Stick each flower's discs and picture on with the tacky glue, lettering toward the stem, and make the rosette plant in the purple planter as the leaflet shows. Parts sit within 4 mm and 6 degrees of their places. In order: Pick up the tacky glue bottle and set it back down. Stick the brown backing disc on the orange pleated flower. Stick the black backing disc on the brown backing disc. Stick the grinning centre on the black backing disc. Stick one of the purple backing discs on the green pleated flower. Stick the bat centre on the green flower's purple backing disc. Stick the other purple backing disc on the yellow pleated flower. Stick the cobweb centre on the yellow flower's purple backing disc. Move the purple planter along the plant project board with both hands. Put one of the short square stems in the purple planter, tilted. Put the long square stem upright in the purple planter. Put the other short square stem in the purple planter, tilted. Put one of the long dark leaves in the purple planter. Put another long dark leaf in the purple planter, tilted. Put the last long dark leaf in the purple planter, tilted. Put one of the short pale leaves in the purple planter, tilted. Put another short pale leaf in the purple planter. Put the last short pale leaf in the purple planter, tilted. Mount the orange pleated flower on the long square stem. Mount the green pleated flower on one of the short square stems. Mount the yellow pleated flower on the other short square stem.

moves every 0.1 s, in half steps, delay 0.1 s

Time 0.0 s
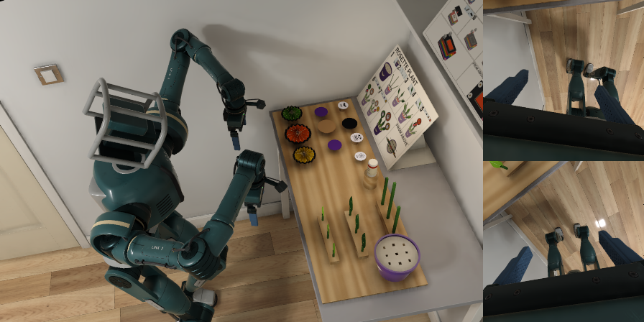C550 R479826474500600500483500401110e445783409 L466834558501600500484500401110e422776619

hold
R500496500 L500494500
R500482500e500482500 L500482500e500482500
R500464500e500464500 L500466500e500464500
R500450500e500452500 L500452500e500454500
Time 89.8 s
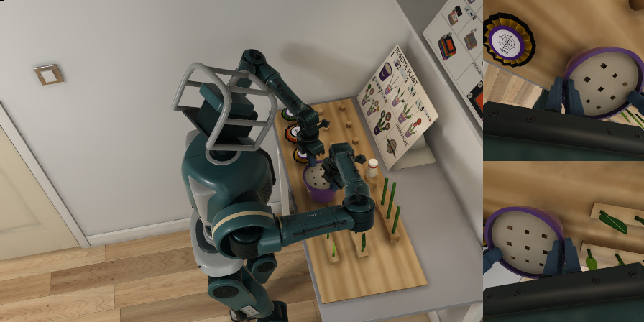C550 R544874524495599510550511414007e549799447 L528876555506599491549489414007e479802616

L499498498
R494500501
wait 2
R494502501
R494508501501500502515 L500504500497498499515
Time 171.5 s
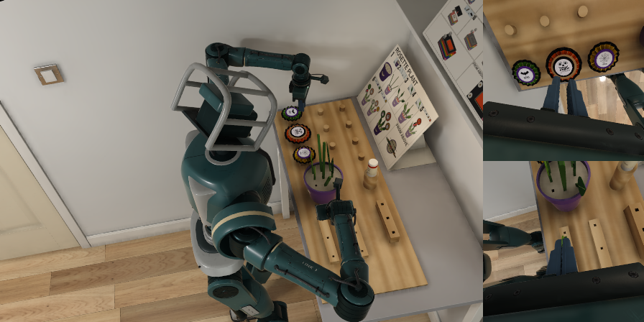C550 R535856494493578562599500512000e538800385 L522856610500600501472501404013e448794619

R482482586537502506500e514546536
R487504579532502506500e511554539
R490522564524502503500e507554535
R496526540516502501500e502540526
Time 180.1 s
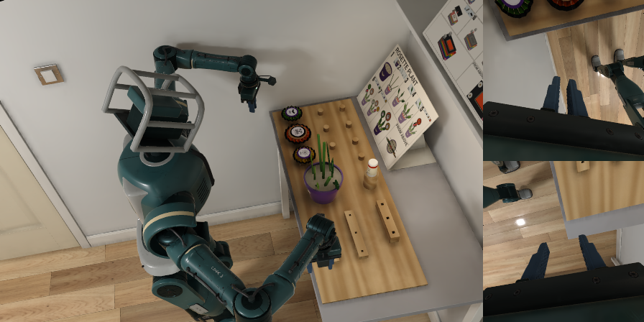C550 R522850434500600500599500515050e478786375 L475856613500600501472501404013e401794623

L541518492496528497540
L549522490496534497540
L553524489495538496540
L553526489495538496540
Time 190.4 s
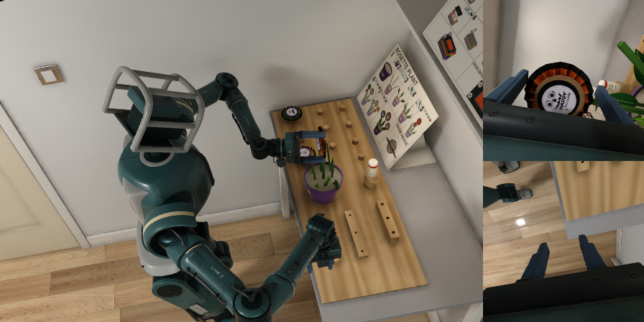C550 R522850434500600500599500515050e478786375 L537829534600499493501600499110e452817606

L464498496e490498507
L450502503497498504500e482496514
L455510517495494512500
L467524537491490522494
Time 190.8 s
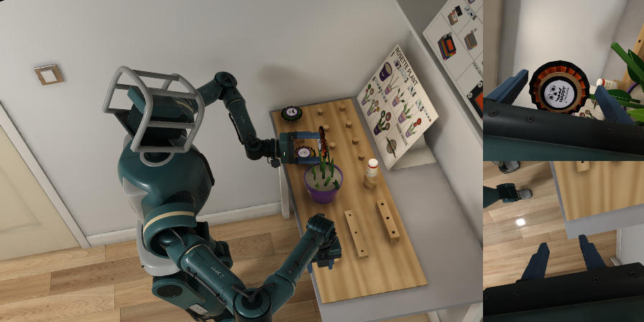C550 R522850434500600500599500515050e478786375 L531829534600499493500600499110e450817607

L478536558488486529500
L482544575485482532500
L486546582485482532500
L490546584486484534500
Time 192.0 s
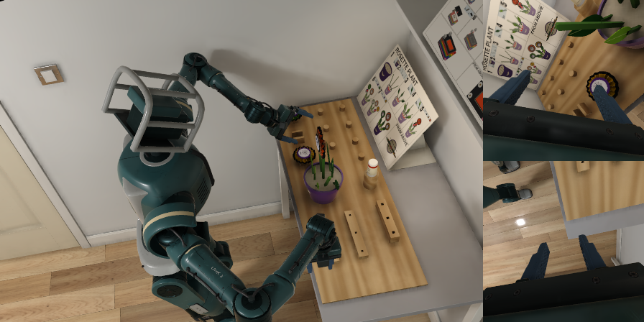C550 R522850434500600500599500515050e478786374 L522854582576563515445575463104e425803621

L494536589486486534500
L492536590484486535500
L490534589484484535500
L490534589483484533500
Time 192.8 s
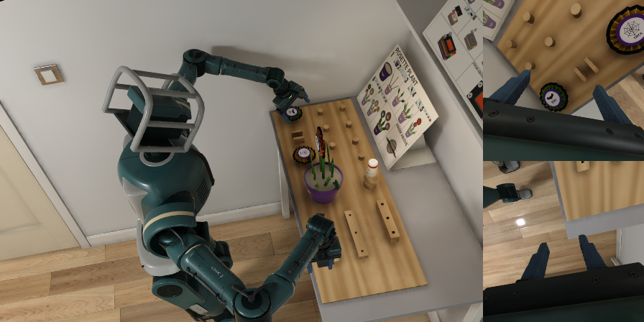C550 R522850434500600500599500515050e478786375 L519868619534594510430532437104e427800621

L482536583485484532500
L484536569488486529500
L487530549490488523500
L490520528495492516500
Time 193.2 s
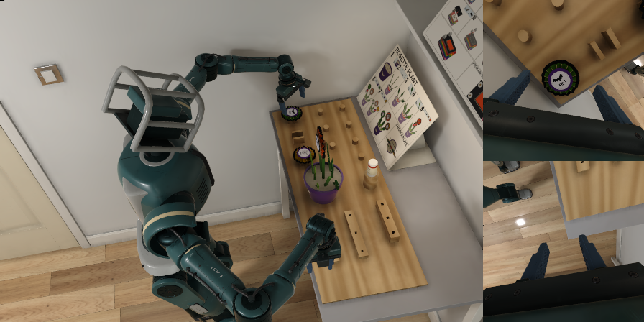C550 R522850434500600500599500515050e478786375 L515875636510599501432508427104e438804617

L495510512
hold
hold
hold
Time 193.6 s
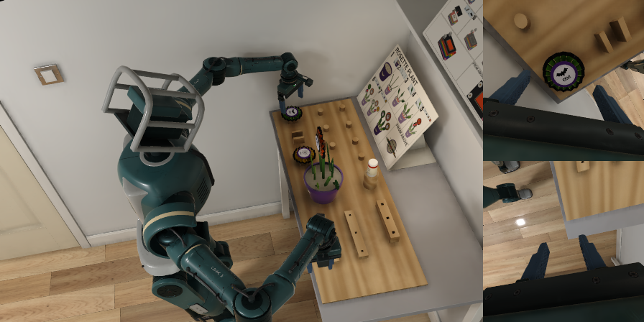C550 R522850434500600500599500515050e478786375 L513878639503600499434501425104e444805614

L498518501
L496538502
L496554502
L496556502501500502500
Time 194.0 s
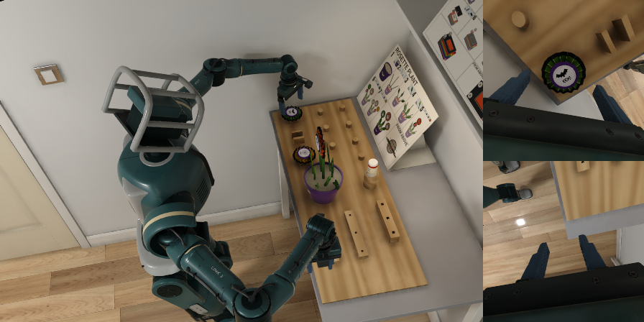C550 R522850434500600500599500515050e478786375 L513882640503600499434501425104e444807614

L498548501
L500536500
L500520500
hold
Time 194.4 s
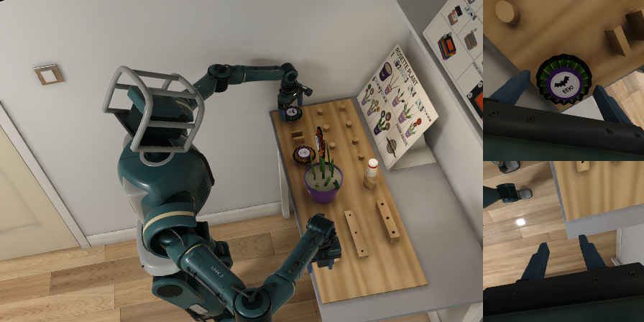C550 R522850434500600500599500515050e478786375 L513891640503600499434501425104e447812611

hold
L500498500500500500480
hold
hold
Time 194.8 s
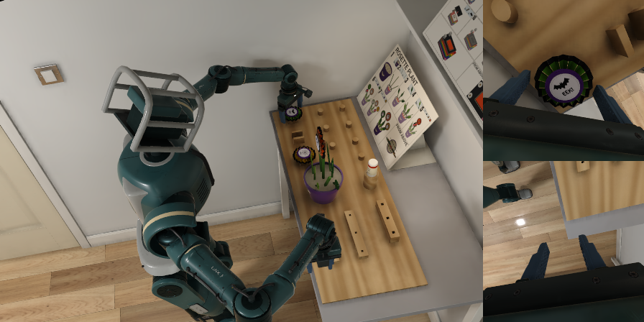C550 R522850434500600500599500515050e478786375 L512892640502600499434501425100e447812611

hold
hold
hold
L500498500
L502478499499500498500
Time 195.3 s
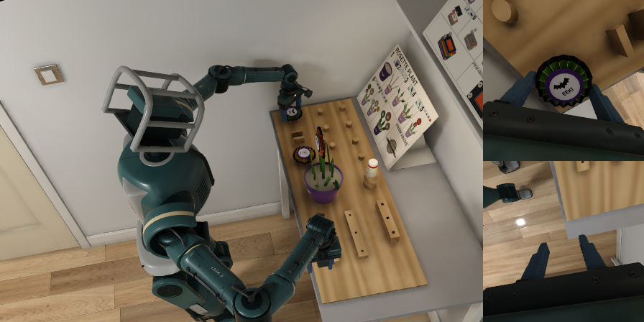C550 R522850434500600500599500515050e478786375 L513892640502600499434501425087e447812611

L503456494499498494500
L509444475499496485500e453462531
L517444451498494474500
L521444428498494465500
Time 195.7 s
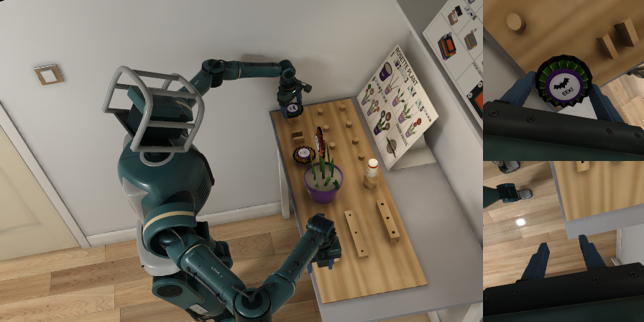C550 R522850434500600500599500515050e478786375 L514884637510599499436506423087e442808615

L523442414496494462500
L525440408496494462500
L527438405496492462500
L526438407496492462500
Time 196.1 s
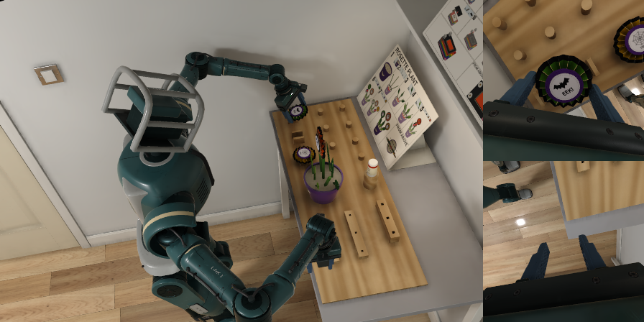C550 R522850434500600500599500515050e478786375 L519872619536593499443521420087e428803620

L526438410497492463500
L523438414497492463500
L522438416496492462500
L519440425496492462500
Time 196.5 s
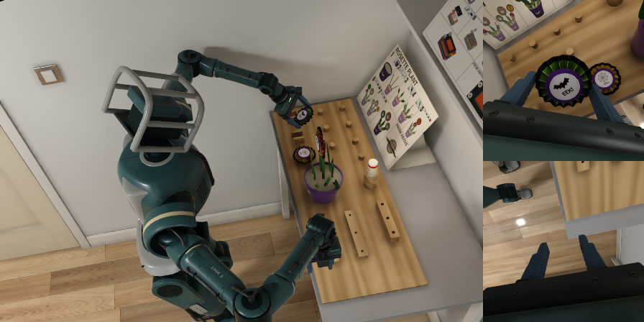C550 R522850434500600500599500515050e478786375 L524859601560580500456534417087e421801622

L518444430495494464500
L518444439494494463500
L516448444496492462500e504502500
L514452450496492462500e506508499
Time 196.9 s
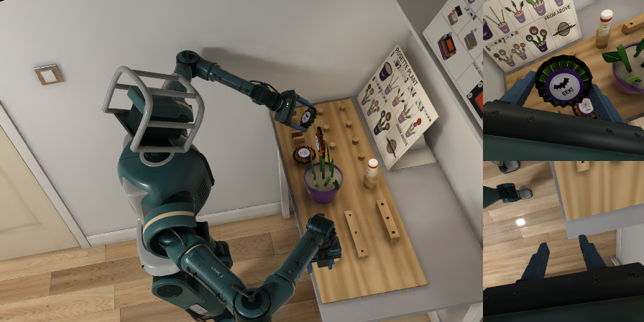C550 R522850434500600500599500515050e478786375 L528847587580561501470541414087e420802622

L514454457496492462500
L511462465496492462500
L509464470496494462500
L509468475496494462500
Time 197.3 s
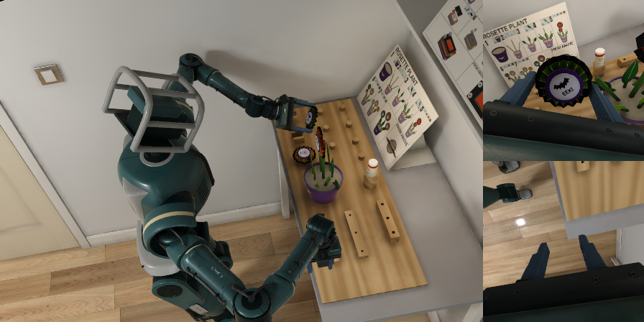C550 R522850434500600500599500515050e478786375 L531838578593537505487545412087e422804621

L509472478496494462500
L508476480495494460500
L505478484494494463500
L504482487495494469500
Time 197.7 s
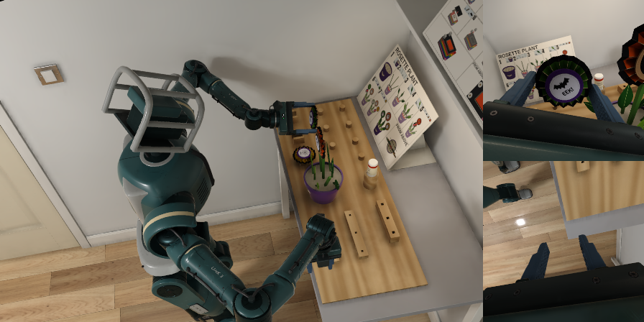C550 R522850434500600500599500515050e478786375 L532833573599511508502543410087e424811620

L503486489497496477500
L502494495500498487500
hold
hold
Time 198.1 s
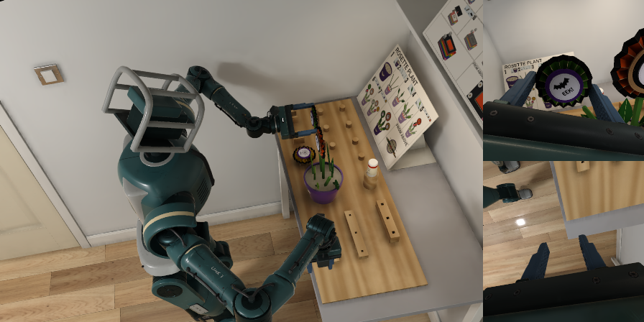C550 R522850434500600500599500515050e478786375 L533830571599497510510541409087e426817618

hold
L499504498
L501508497
L500512496
L500510496499500498500
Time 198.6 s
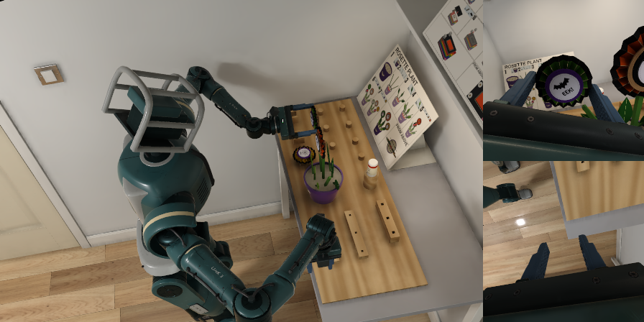C550 R522850434500600500599500515050e478786375 L533831571599497510510541409087e426817618

L500510496
L500510496e508498498
L500512496e508498498
L500510496e505504497
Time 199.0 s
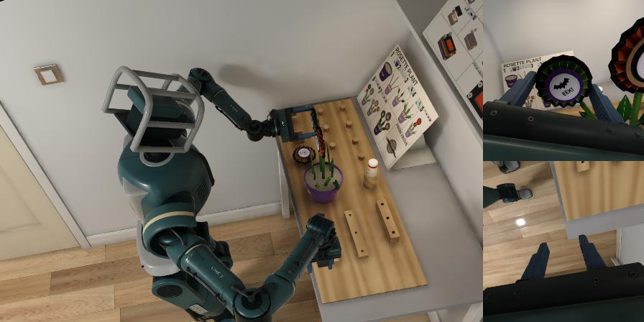C550 R522850434500600500599500515050e478786375 L533834570599496510511540409087e427818617

L500512496
L500510496
L502508495
L502510495
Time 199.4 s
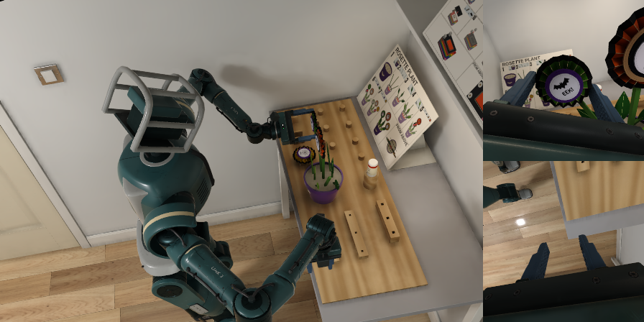C550 R522850434500600500599500515050e478786375 L533836569599496510511540409087e428819616

L502510495
L500510496
L500510496
L500512496
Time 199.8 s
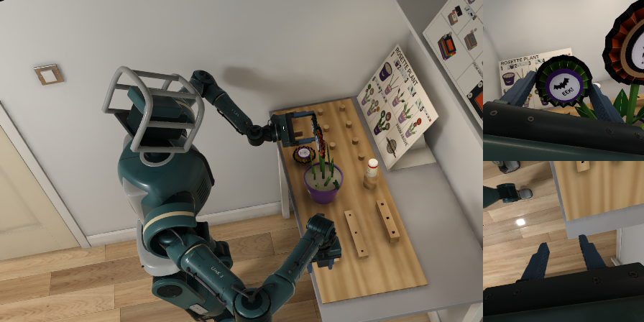C550 R522850434500600500599500515050e478786375 L533838568599496510511540409087e429821616

L500512496
L500510496
L502510495
L502510495
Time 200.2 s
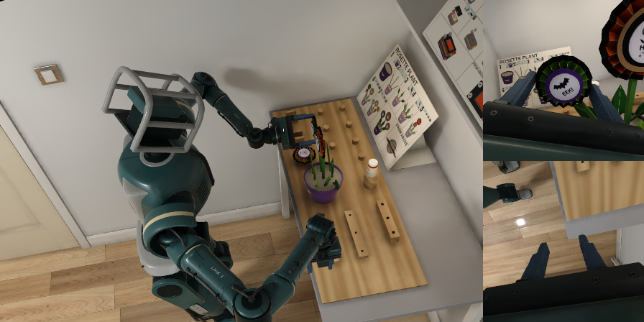C550 R522850434500600500599500515050e478786375 L533840567599496510511540409087e429822615

L500510496
L500510496
L500510496
L501512497
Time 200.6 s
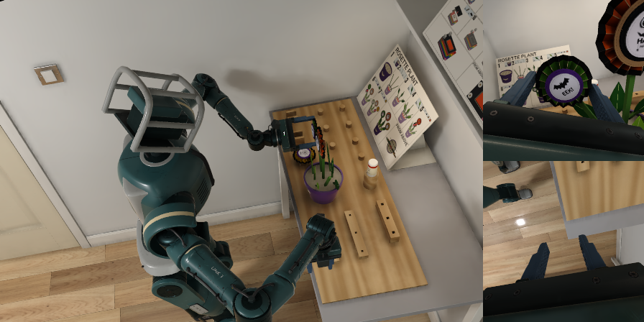C550 R522850434500600500599500515050e478786375 L533842566599496510511540409087e430824614

L501512497
L500512496
L500512496
L501510497
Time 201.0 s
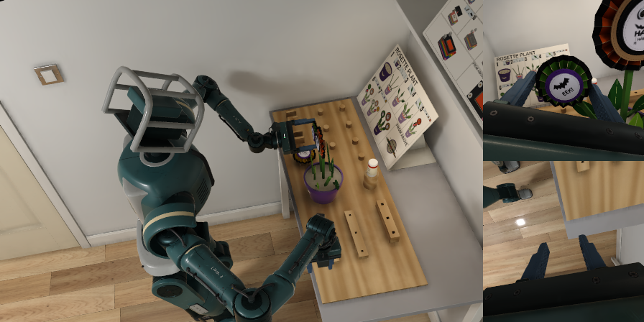C550 R522850434500600500599500515050e478786374 L533844565599496510510540409087e431825613

L501508497
hold
hold
hold
